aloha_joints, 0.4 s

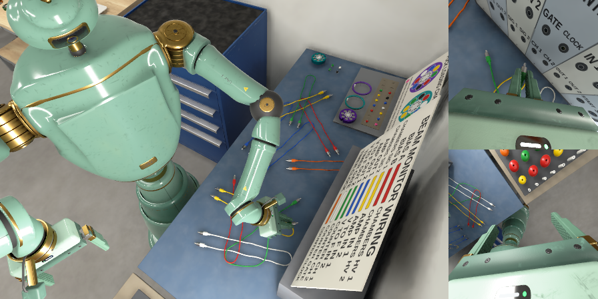R joints 120 48 -100 109 -108 115 -159, 419 -223 405, 0 0 -100, 0 -100 0, 110. L joints 75 25 -111 79 73 -103 -15, 531 270 75, 34 59 -73, 86 -51 0, 11. Torso joints 427. Base. Camera 746 5 993, -52 23 -82, 55 83 -11
[1.304, 0.433, -1.939, 1.380, 1.279, -1.804, -0.270, 0.10, 2.095, 0.844, -1.749, 1.895, -1.893, 2.008, -2.773, 1.00, 0.427, 0.000, 0.000, 0.000]

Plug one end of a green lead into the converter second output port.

[1.345, 0.431, -1.988, 1.489, 1.115, -1.666, -0.464, 0.00, 2.095, 0.844, -1.749, 1.895, -1.893, 2.008, -2.773, 1.00, 0.427, 0.000, 0.000, 0.000]
